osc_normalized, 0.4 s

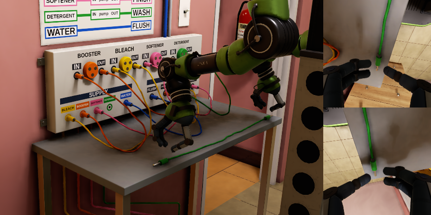R 244 -337 42, 12 -31 -94, 99 -1 13, 24, tips 0 -21 129, 12 20 131, -12 20 131. L 239 269 43, 11 31 -94, -99 -1 -12, 24, tips 0 21 129, 12 -20 131, -12 -20 130. Base. Camera -532 1188 530, 63 -72 -29, -75 -66 4

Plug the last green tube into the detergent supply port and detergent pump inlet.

[-0.003, 0.013, 0.006, -0.007, 0.000, 0.000, 0.62, 0.000, 0.000, 0.000, 0.000, 0.000, 0.000, 0.000, 0.000, 0.000, 0.000, 0.015, -0.004, -0.005, 0.000, 0.000, 0.61, 0.000, 0.000, 0.000, 0.000, 0.000, 0.000, 0.000, 0.000, 0.000, 0.000, 0.015, 0.001]
